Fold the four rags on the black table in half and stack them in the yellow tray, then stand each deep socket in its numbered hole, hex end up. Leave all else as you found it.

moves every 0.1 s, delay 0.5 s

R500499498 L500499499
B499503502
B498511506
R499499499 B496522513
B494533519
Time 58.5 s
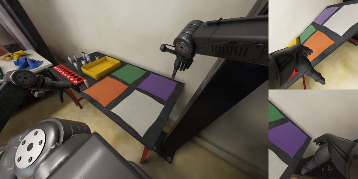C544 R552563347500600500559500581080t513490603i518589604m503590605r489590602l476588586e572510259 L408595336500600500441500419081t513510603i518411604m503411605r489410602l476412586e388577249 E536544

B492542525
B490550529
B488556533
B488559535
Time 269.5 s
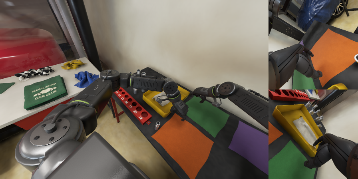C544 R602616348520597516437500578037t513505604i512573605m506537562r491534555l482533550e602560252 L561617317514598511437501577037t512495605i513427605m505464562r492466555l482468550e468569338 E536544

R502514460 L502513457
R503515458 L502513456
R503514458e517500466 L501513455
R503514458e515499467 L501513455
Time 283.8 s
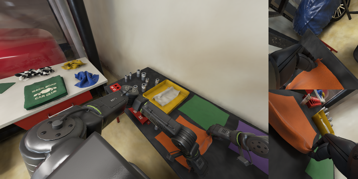C544 R607633297520597517437499578000t512533604i514547604m506538553r491536548l481535543e620562205 L564633263514598511437501577000t512467604i514454604m505462553r491464547l482465543e489586326 E536544

R494457505e499482502 L495458505
R494458505t501505499 L494458505
R494458505 L495459505e499474507
R494458506i501495498 L494458505e498472507
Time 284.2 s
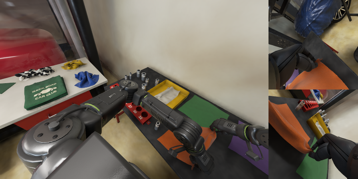C544 R605621299520597516437500578000t512533604i514547605m506538554r491536548l482534544e621557204 L563620264514598511437501577000t512467604i514455604m505462553r491464547l482465543e489579329 E536544

R494458506t501506498 L495458506
R496458507m500499501 L497459507
R499459508 L500460508
R506463512 L506463512
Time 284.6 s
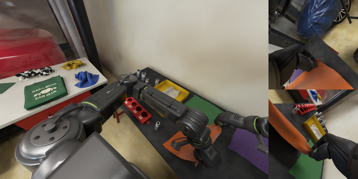C544 R604609300520597516437500578000t512532604i514547605m506538554r491536548l482534544e621551204 L562609266513599510437501577000t512467604i514455604m505462553r491464547l482465543e489571332 E536544

R513467516 L513467516
R520472520 L520473520
R524477522t501506498i501494498e496492523 L525477522
R527480523t501508498i501492498m500501499 L527480523
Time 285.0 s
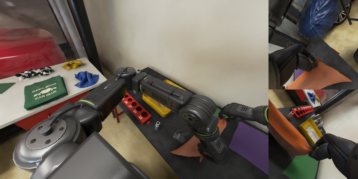C544 R603595302520597516437500578000t512533604i514547605m506537555r491536548l482534544e620546205 L560594268513599510437501577000t512467604i514455604m505462553r491464547l482465543e489563334 E536544

R527482523t501509497i501491497r500500499l500501499 L527481523
R525483521t502511496i502490496m500501498 L525483521
R522485519t502513495i502488495r500501499 L522485519
R517487515t502514494i502486494r500501499e495500517 L518488515e508490496
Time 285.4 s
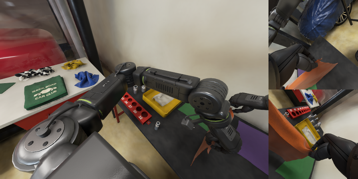C544 R606585306520597516437500578000t512533604i514547605m506537555r491536548l482534544e620543209 L564585272513599510437501578000t512467604i514455604m505462553r491464547l482465543e490557334 E536544

R512490511e496498516 L513491511e505488497
R507494507e497498511
Rt502512496i502489496 L503497503
R500498501t501507498i501493498
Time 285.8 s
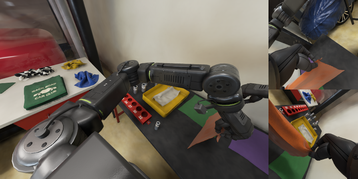C544 R616579314519597516437500578000t513533604i514546605m506538553r491535548l482535543e618541216 L574578280513599510437501578000t512467604i514455604m505462553r491464547l482465543e493554332 E536544

Rt501506498i501495498
Rm500499501r500499501
Rl500499501
hold
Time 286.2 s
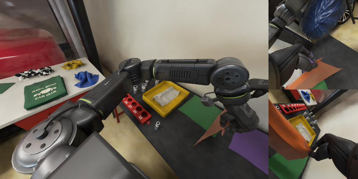C544 R620576318520597516437500578000t512533604i514546605m506538553r491536547l482535543e617541221 L578576283513599510437501578000t512467604i514455604m505462553r491464547l482465543e495551331 E536544

Rm499500501
hold
hold
hold
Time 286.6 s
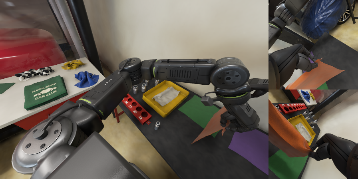C544 R620576318520597516437500578000t512533604i514547605m506538553r491536548l482535543e617541222 L578576284513599510437501578000t512467604i514455604m505462553r491464547l482465543e495551331 E536544

hold
hold
hold
hold
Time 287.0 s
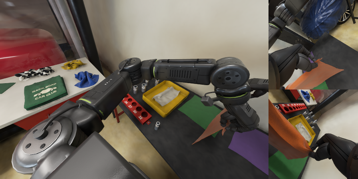C544 R620576318520597516437500578000t512533604i514547605m505537554r491535548l481534544e617541222 L578576284513599510437501578000t512467604i514455604m505462553r491464547l482465543e495551331 E536544

hold
hold
hold
hold
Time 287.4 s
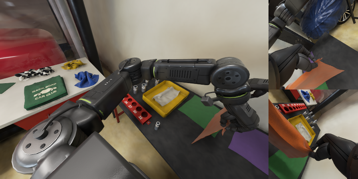C544 R620576318520597516437500578000t512533604i514547605m505537555r491535548l481534544e617541222 L578576284513599510437501577000t512467604i514455604m505462553r491464547l482465543e495551331 E536544

hold
hold
Li502511495
hold
hold
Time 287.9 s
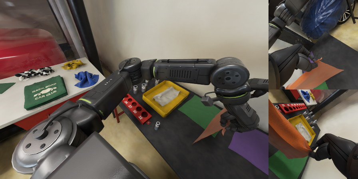C544 R620576318520597516437500578000t512533604i514547605m505537555r491535548l481534544e617541222 L578576284513599510437501577000t512467604i514455604m505462553r491464547l482465543e495551331 E536544

hold
hold
hold
hold
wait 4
